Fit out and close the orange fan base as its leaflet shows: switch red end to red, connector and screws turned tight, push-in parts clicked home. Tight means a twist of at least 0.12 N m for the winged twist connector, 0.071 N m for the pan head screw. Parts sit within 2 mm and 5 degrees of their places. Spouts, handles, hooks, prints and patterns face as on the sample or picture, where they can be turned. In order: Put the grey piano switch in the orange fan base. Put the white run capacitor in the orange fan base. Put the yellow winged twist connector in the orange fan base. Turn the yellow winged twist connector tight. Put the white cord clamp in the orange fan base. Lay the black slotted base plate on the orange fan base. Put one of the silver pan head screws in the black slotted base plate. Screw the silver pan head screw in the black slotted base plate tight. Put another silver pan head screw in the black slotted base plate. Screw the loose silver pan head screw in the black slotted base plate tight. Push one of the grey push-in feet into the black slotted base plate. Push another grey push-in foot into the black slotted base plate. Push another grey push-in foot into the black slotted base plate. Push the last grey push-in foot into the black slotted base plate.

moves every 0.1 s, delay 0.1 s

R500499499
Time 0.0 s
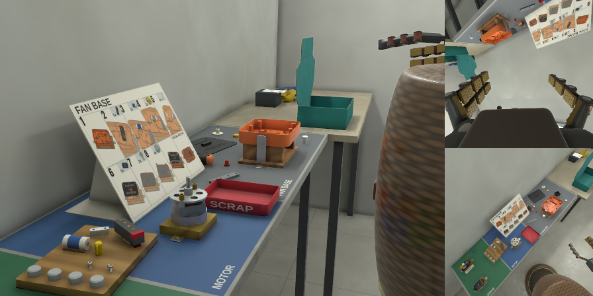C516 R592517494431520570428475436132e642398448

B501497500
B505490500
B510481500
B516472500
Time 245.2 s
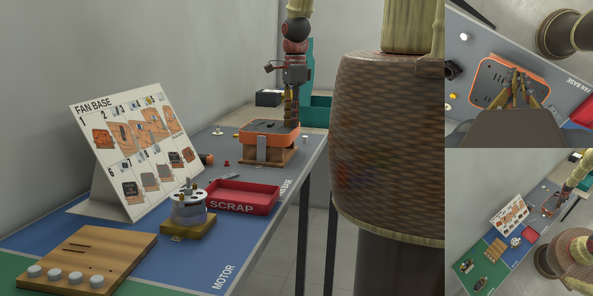C516 R554575588501600499503499400007e569408554

R501500497500540500500
R500500497500541500500
R500500497501541500500
R500500497501537500500
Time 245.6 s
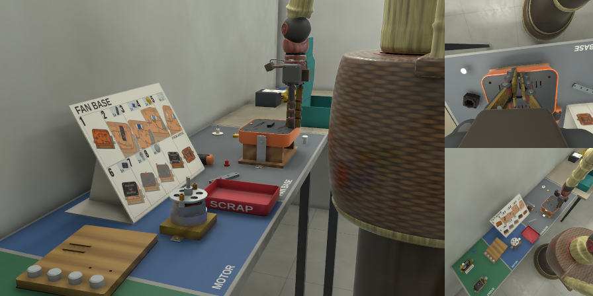C516 R554575587501600499446499416007e569408553

R500500498500530500500
R500500498500520500500
R500500498500510500500
hold
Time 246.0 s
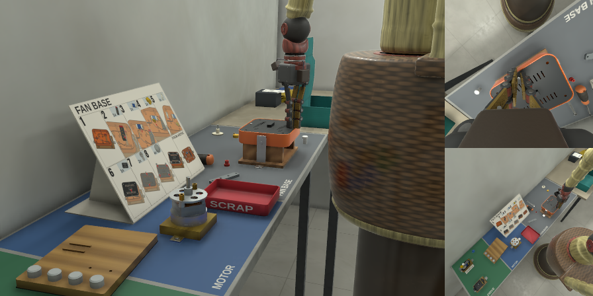C516 R553575587501600499419500441007e568408553

hold
R501500499500499500510
R501500499500499500508
hold
hold
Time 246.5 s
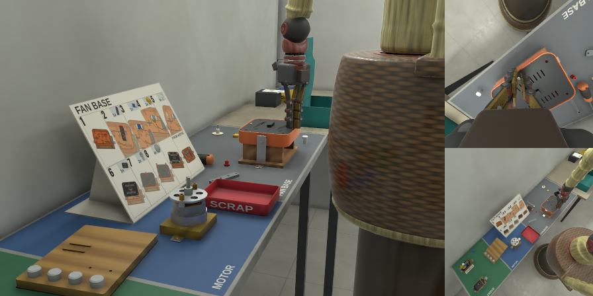C516 R553575587501600499418500442008e568408553

hold
R500500498
R500500498500498500500
R500498498500492500500
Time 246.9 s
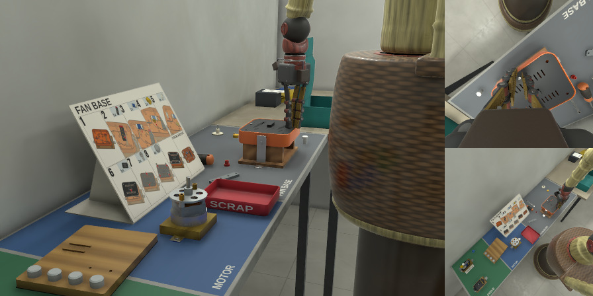C516 R553575587501600499418500442015e568408553

R501497499500482501500
R501496500500466501500
R502497500500452500500
R502498500500446500500
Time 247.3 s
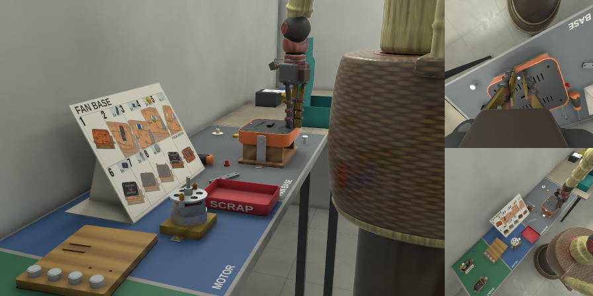C516 R554575587500600499444499417016e569407553

R501498501500445500500
R500498501500445500500
R500498501500445500500
R500499500500445500500
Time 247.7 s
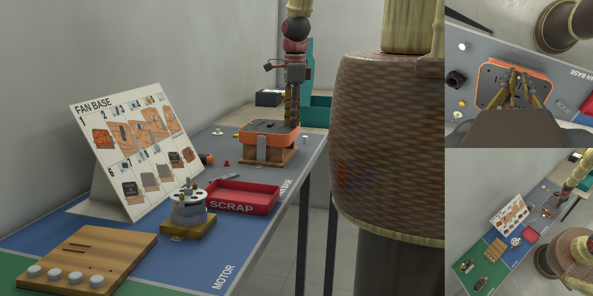C516 R554575588501600499521499402016e569408553

R500498501500445500500
R499498500500445500500
R498498500500445500500
R498499499500445500500
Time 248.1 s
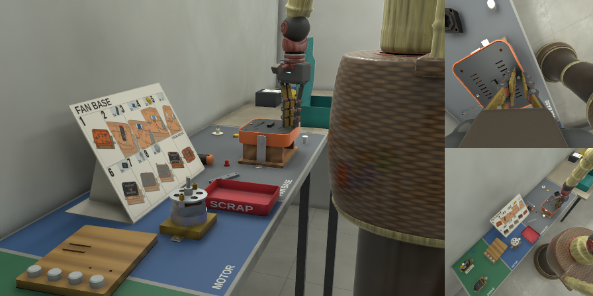C516 R553575589501600499585499447016e569408553

R498499499500445500500
R499499499499445500500
R499498499499445500500
R499498498500445500500
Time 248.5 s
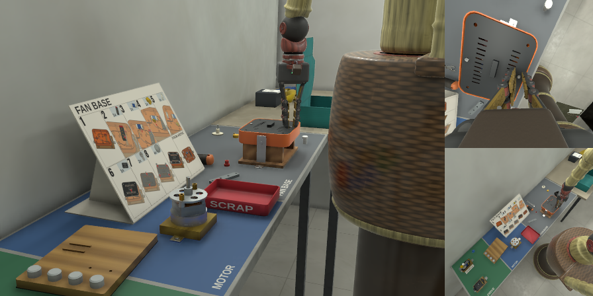C516 R552575589501600499597499524016e568408554

R498498497500445501500
R498498497500445501500
R499498497500445500500
R500498497500445500500
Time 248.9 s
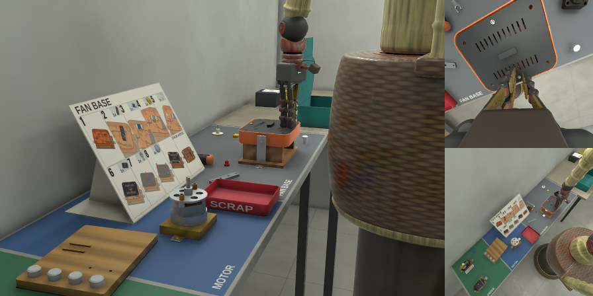C516 R552575588500600499550501587016e568408553

R500499497500445500500
R500499497500445500500
R501498496500445500500
R502498497500445501500
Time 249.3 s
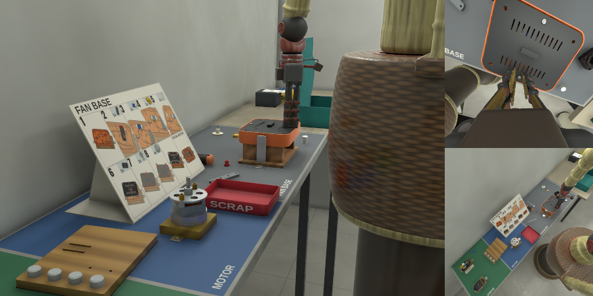C516 R551575587501600499472501596016e567408553

R502498497500445501500
R502498497500445500500
R502498497501445500500
R502499498500445500500
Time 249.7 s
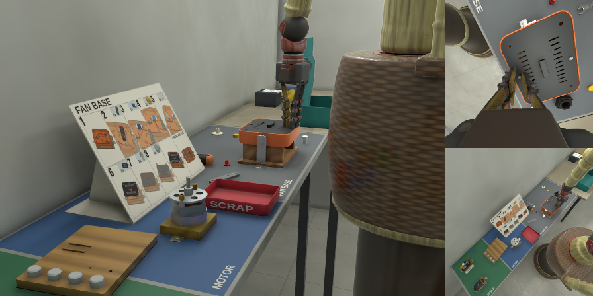C516 R552575587501600499412501547016e568407553

R502499498500447500500
R502500499500459500500
R501501499500473500500
R500500499500487500500
